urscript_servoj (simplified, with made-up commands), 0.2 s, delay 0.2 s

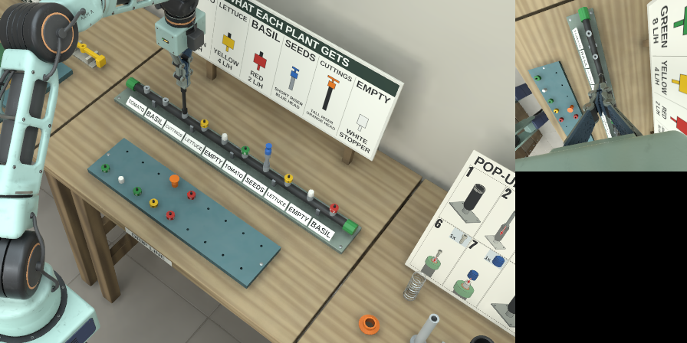R joints -33 50 -32 69 26 68 90, 622 163 167, 0 0 -100, 100 1 0, 0. Torso joints 417. Base. Camera -144 -575 1290, 49 33 -81, 62 -78 6
servoj([-0.5733, 0.8751, -0.5564, 1.2019, 0.4485, 1.1872, 1.5755])
rq_move(255)
set_torso([0.417])
set_base([0.000, 0.000, 0.0000])

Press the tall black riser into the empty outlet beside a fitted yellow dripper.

servoj([-0.5728, 0.8885, -0.5504, 1.2119, 0.4536, 1.1652, 1.5728])
